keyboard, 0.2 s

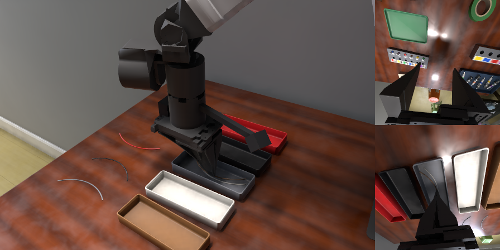R 11 396 423, -3 100 2, -59 0 -81, 0. L -303 275 29, -3 100 4, -61 1 -80, 75. Camera 415, -4 58 82, 100 8 0

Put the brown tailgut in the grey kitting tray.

R> w1 z15
